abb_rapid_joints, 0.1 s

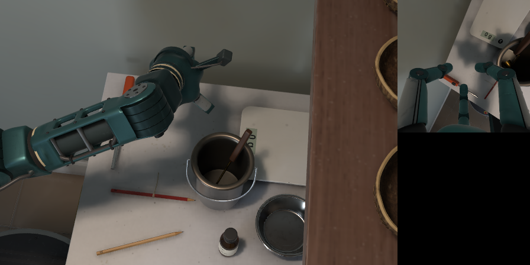R joints 71 17 95 53 -77 116, 353 -411 210, 36 -16 -92, -92 7 -38, 52, tips 0 -34 152, 30 17 153, -30 17 152. Torso joints 761. Camera -213 -483 1183, 44 4 -90, 12 -99 2
MoveAbsJ [71.5,17.3,94.7,52.6,-76.9,116.0], vmax, fine, tool0;
g_MoveTo 51.7;
Set_thumb [0.0,-34.0,152.3];
Set_index [29.5,17.1,152.7];
Set_middle [-29.7,17.1,152.2];
Set_torso [761.1];

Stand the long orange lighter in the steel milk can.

MoveAbsJ [59.7,16.7,95.0,33.8,-73.9,133.1], vmax, fine, tool0;
g_MoveTo 51.6;
Set_thumb [0.0,-33.8,152.3];
Set_index [30.2,17.3,152.5];
Set_middle [-30.0,17.4,152.3];
